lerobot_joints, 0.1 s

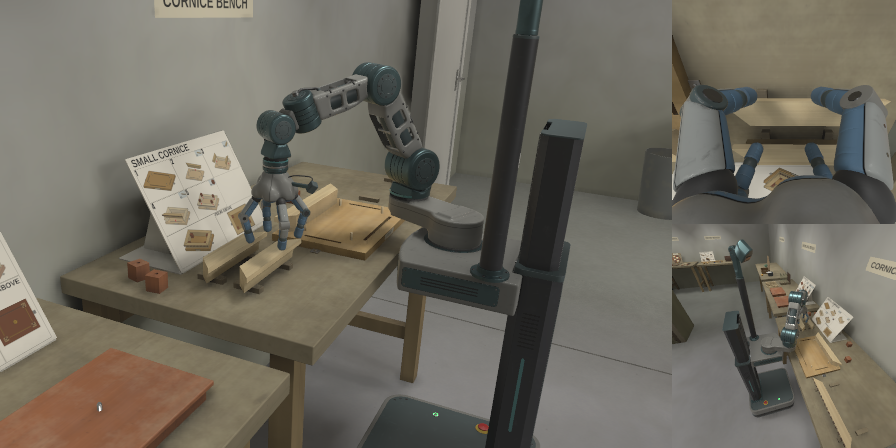R joints 24 -81 25 90 0 65 11, 442 279 105, 0 0 -100, 71 71 -1, 98, tips 0 -59 157, 59 0 157, 0 59 157, -58 0 157. Torso joints 572. Base. Camera -207 1495 642, 35 -87 -34, -92 -39 5
{"j1.pos": 24.3, "j2.pos": -80.7, "j3.pos": 25.0, "j4.pos": 90.3, "j5.pos": -0.2, "j6.pos": 64.9, "j7.pos": 11.4, "grip.pos": 61, "thumb_x.pos": 0.0, "thumb_y.pos": -58.8, "thumb_z.pos": 157.0, "index_x.pos": 59.1, "index_y.pos": 0.0, "index_z.pos": 157.3, "middle_x.pos": 0.0, "middle_y.pos": 58.6, "middle_z.pos": 157.2, "ring_x.pos": -58.5, "ring_y.pos": 0.0, "ring_z.pos": 157.0, "t1.pos": 572.5, "forward.pos": 0.0, "left.pos": 0.0, "turn_left.pos": 0.0}

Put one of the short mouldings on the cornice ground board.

{"j1.pos": 24.4, "j2.pos": -80.9, "j3.pos": 26.0, "j4.pos": 91.2, "j5.pos": -0.1, "j6.pos": 62.8, "j7.pos": 11.6, "grip.pos": 61, "thumb_x.pos": 0.0, "thumb_y.pos": -59.0, "thumb_z.pos": 156.8, "index_x.pos": 58.7, "index_y.pos": 0.0, "index_z.pos": 157.3, "middle_x.pos": 0.0, "middle_y.pos": 58.4, "middle_z.pos": 157.1, "ring_x.pos": -58.4, "ring_y.pos": 0.0, "ring_z.pos": 157.0, "t1.pos": 572.6, "forward.pos": 0.0, "left.pos": 0.0, "turn_left.pos": 0.0}
